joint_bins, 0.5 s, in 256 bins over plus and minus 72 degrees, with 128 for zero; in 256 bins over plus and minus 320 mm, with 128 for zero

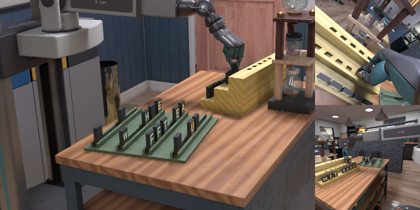R joints -9 85 119 -15 -51 26, 752 83 151, 0 0 -100, 98 -20 0, 0, tips 15 40 120, 16 63 122, 7 32 71, -8 29 64, -17 31 56. Torso joints 700. Camera 1322 -1745 664, -42 85 -33, 90 42 -5

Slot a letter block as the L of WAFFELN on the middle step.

128 126 129 128 130 129 0 128 128 128 128 128 128 128 128 128 128 128 128 128 128 128 128
